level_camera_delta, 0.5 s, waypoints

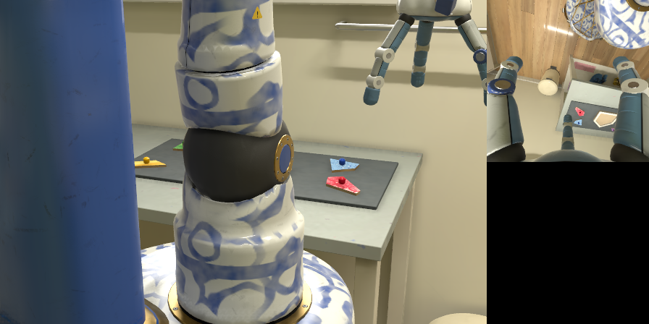R 234 152 756, 0 100 0, -78 0 62, 142, tips 0 -82 147, 71 41 147, -71 41 147. Base. Camera 1240, 0 31 95, 100 1 0

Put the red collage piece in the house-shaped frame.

B509518509
